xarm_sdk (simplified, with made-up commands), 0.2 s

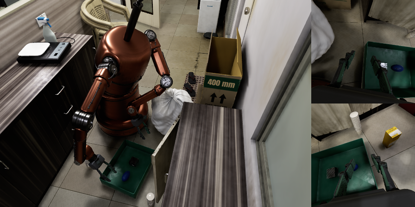R 384 -618 204, 64 6 -77, 8 -100 0, 61. L 409 -190 216, 48 -6 -87, -4 -100 5, 61. Camera 1083 -1057 1655, -39 60 -70, 86 51 -3
right.set_servo_cartesian([383.9, -617.9, 203.9, -179.6, -39.8, 4.6])
right.set_gripper_position(379)
left.set_servo_cartesian([408.9, -189.6, 216.1, 176.6, -28.9, -0.4])
left.set_gripper_position(379)

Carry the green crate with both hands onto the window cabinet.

right.set_servo_cartesian([366.4, -636.0, 204.3, -180.0, -40.7, 6.8])
left.set_servo_cartesian([396.1, -188.2, 207.7, 179.7, -29.2, -0.6])
